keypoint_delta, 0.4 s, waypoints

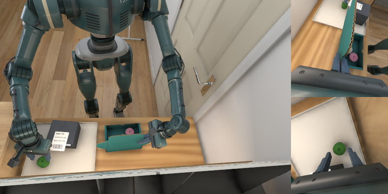R -319 812 178, -1 98 -21, -100 0 3, 53. L 99 747 251, -63 77 -10, -15 1 99, 2. Base. Camera 875, 14 83 54, 99 -16 0

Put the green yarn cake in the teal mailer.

R501528492510500500489500500 L500500500501500495499500504 B500500500
